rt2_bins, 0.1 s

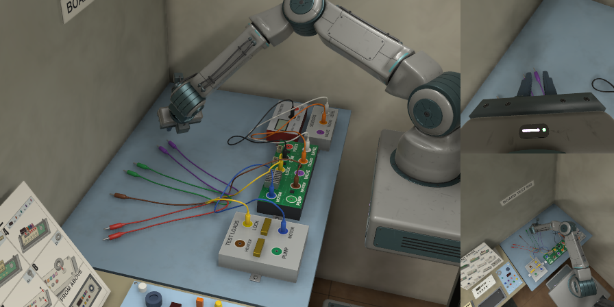R 724 -149 85, 38 -54 -75, -82 -57 -1, 22. Base. Camera 215 1172 1008, 21 -78 -58, -96 -26 1

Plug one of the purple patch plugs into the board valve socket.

0 132 131 125 124 126 142 203 128 128 128
